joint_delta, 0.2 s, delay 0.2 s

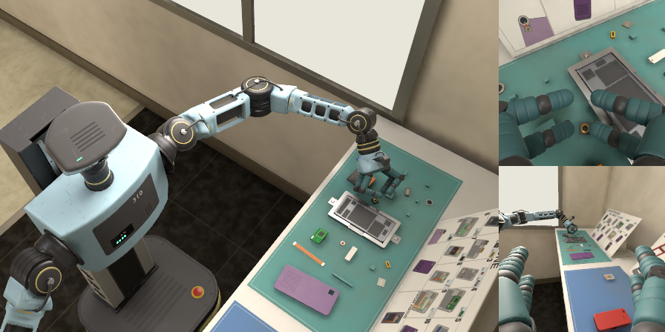R joints 24 57 31 98 -43 93 -132, 391 -335 289, 27 96 -7, 96 -26 10, 112, tips 19 -66 131, 19 66 131, -19 66 131, -19 -66 131. L joints 54 78 -46 73 -64 60 -139, 584 475 45, 64 -42 -64, -55 -84 0, 14, tips 19 15 109, 19 -15 109, -19 -15 109, -19 15 109. Torso joints 521. Base. Camera 763 -325 1290, -36 45 -82, 80 59 -3

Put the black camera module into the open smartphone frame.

L484511499513515489495500t500500499i500499500m500499500r500501500
